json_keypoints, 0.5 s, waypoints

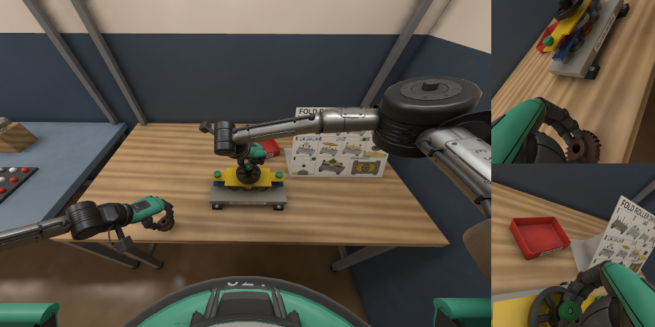R 465 -9 170, 0 0 -100, 75 -66 -1, 20, tips 16 28 124, 24 63 125, 6 63 125, -10 42 56, -22 41 51. L 311 277 63, 0 0 -100, -81 59 0, 20, tips 15 -28 124, 24 -63 125, 6 -63 126, -10 -43 56, -22 -41 51. Base. Head 0 47. Camera 90 1 606, 66 0 -75, 0 -100 0
{"right": {"points": [465.2, -9.7, 290.0, 449.8, 4.0, 170.1, 479.6, -22.3, 169.9], "thumb": [16.0, 28.1, 124.3], "index": [24.3, 62.6, 125.2], "middle": [6.4, 63.1, 125.4], "ring": [-9.8, 42.0, 56.1], "little": [-21.8, 41.3, 51.2]}, "left": {"points": [310.4, 277.0, 182.6, 294.3, 289.2, 62.6, 326.8, 265.6, 62.6], "thumb": [14.5, -27.7, 124.3], "index": [23.6, -62.5, 125.3], "middle": [5.9, -63.1, 125.9], "ring": [-10.0, -43.2, 55.7], "little": [-22.0, -41.5, 50.8]}, "base": [0.0, 0.0, 0.000], "head": [0.001, 0.821]}

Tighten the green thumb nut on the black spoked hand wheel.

{"right": {"points": [464.5, -9.4, 290.4, 457.7, 1.1, 170.4, 470.3, -20.6, 170.4], "thumb": [16.6, 45.1, 120.1], "index": [22.0, 54.7, 123.2], "middle": [5.9, 53.9, 121.7], "ring": [-9.9, 42.2, 55.8], "little": [-21.3, 41.2, 51.8]}, "left": {"points": [310.4, 276.4, 182.8, 300.3, 284.2, 62.9, 320.9, 269.3, 62.8], "thumb": [15.3, -40.7, 120.7], "index": [23.2, -55.8, 123.2], "middle": [6.5, -56.7, 123.6], "ring": [-10.1, -43.4, 55.6], "little": [-21.7, -41.5, 50.7]}, "base": [0.1, 0.1, 0.000], "head": [0.001, 0.819]}
